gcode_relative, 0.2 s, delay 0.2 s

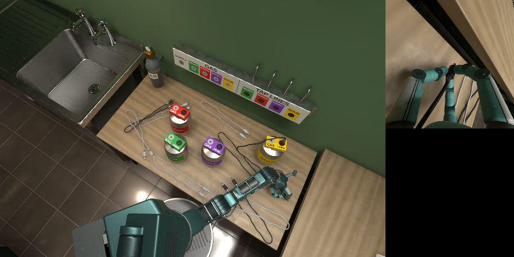R 644 -22 46, 24 -65 -72, -70 -63 34, 13, tips 0 -13 150, 15 9 151, -12 7 150. Base. Camera 163 -19 1293, 12 39 -91, 94 -35 -2

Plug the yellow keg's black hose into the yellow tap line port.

G91 G1 X11.0 Y14.7 Z38.9 A-4.0 B-0.8 C8.3 S0.4
M100 (middle) -1.0 0.0 0.0
